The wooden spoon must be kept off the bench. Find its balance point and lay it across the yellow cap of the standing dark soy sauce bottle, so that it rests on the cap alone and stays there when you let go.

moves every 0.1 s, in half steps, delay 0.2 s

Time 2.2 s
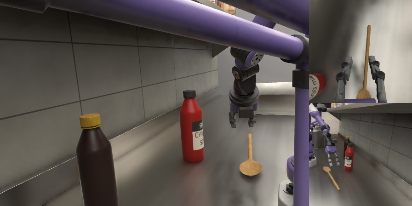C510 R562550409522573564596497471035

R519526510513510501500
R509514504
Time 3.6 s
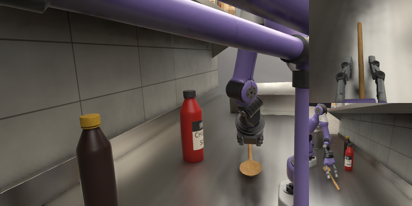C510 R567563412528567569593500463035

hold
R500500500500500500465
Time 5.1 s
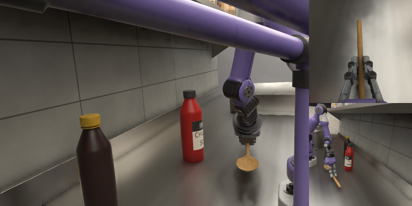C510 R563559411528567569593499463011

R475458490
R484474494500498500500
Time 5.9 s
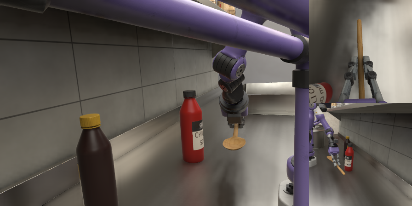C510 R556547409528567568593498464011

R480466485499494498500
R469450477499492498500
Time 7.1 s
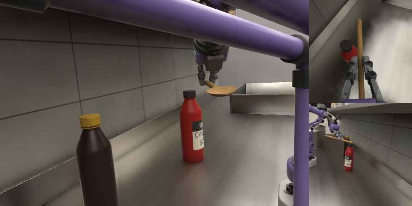C510 R527509384503565576600496500011

R405508450498470499500
R403508451498472499500
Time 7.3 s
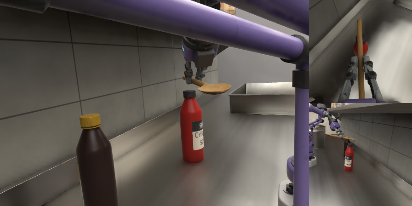C510 R517509378495566575599494512011

R401504453499472498500
R400500456499474498500
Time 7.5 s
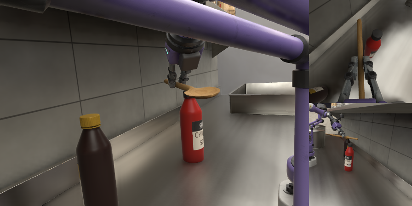C510 R507510373488566574597493522011

R399498460500474500500
R397498463502474501500
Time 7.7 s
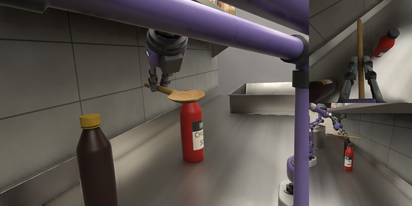C510 R496510368482567572595492531011

R397500463502476501500
R402504463502478501500
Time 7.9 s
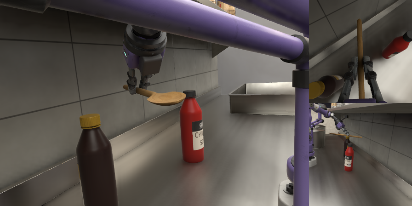C510 R485510364475566571592492539011

R417508468502482499500
R433508474500486500500
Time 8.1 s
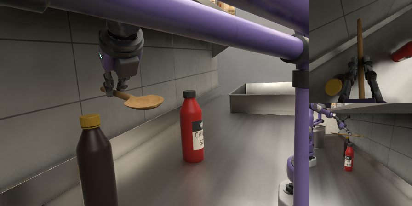C510 R474510360470566569588492546011

R454508481498490501500
R472506489498494501500
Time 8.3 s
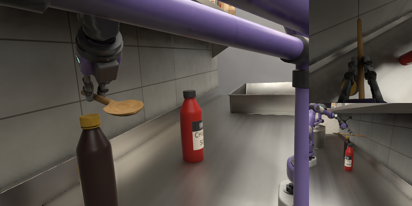C510 R467511357467566568586491550011

R486502495
hold
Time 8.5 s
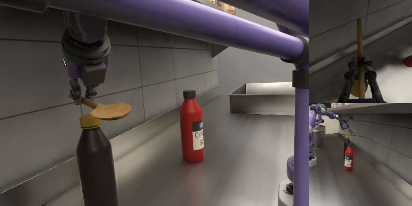C510 R464512355465566567585492552011

hold
R500500500
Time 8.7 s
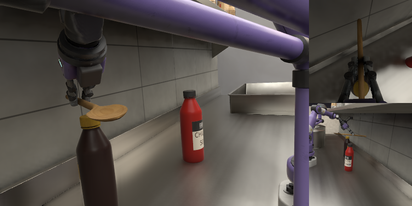C510 R463512355465566566585492553011

R500502500
R500506500499500498500
R500510500
R500512500498500499500
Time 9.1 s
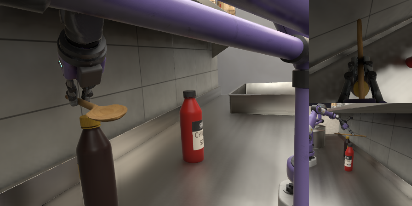C510 R463512355465566566585492553011

R500512500
R502508499
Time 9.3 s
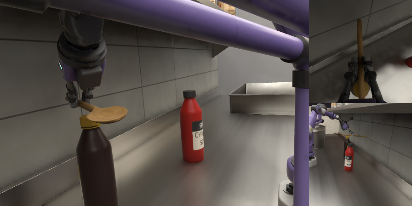C510 R463514355466567566584491553011

R500506500
hold
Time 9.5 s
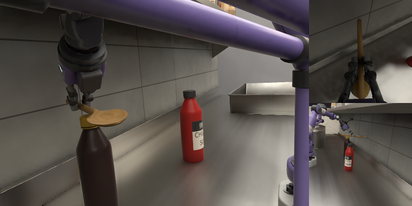C510 R463515355466567566584491553011

R500502500
hold
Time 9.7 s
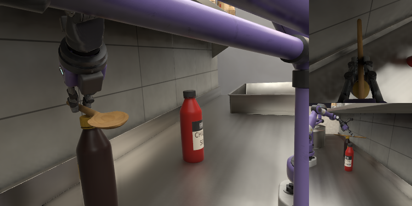C510 R463515355466567566584491553011

hold
R500500500
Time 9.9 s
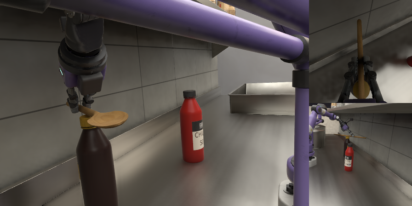C510 R463515355466567566584491553011

R500500500500500500519
hold
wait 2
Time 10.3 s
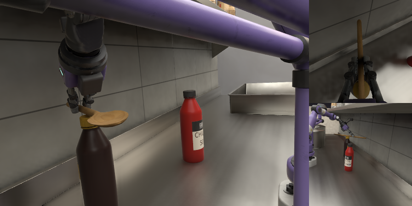C510 R463515355466567566584491553011

hold
hold
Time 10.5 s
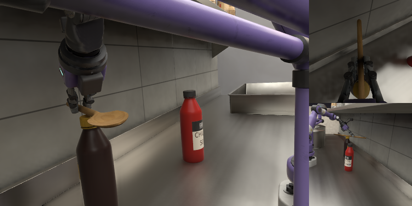C510 R463516355466567566584491553026

R500498500500500500510
R502496499
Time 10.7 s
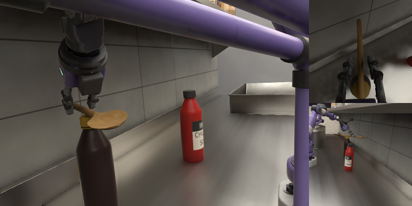C510 R463516355466567566584491553030

R503492497500500500524
R508482498
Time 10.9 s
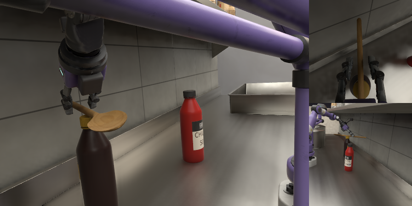C510 R463515355466567566584491553040

R518474499500500500532
R539474506
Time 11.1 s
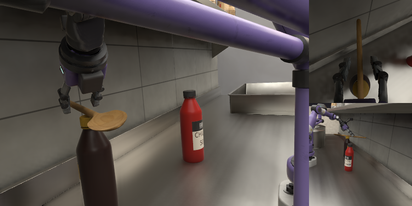C510 R464514355466567566584491553058

R555478515
R561484519
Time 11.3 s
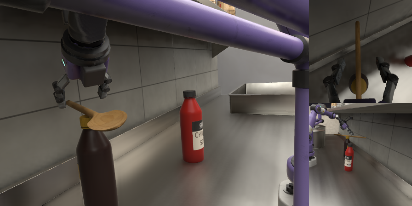C510 R467511355466567565584492553078

R557492520
R543496516
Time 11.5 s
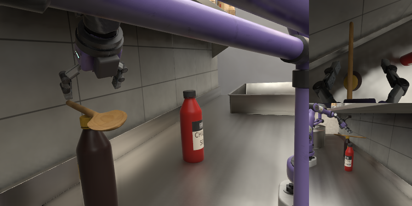C510 R473509357465567565584492553082

R527500509
R512500505
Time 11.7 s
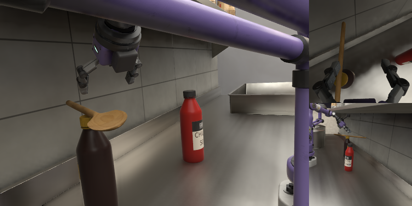C510 R479508359465567565584492553082

hold
R500500500
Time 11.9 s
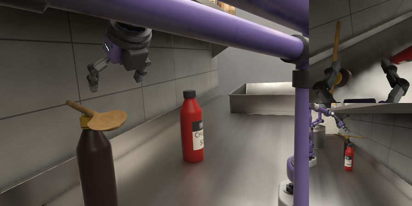C510 R481508360465567565584492553082

hold
hold
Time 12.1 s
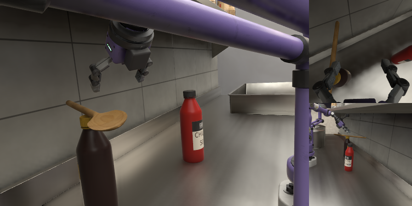C510 R482508360466567566584492553082

hold
hold
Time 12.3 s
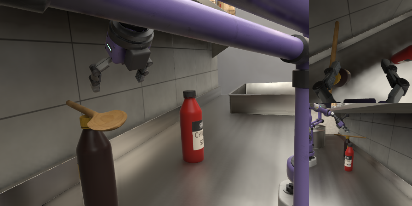C510 R482508360466567566584491553082

hold
hold
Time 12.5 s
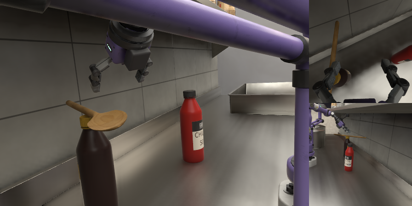C510 R482508360466567566584491553082

hold
hold
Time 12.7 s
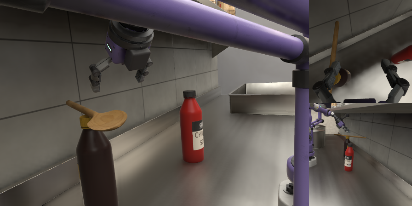C510 R482508360466567566584491553082

done
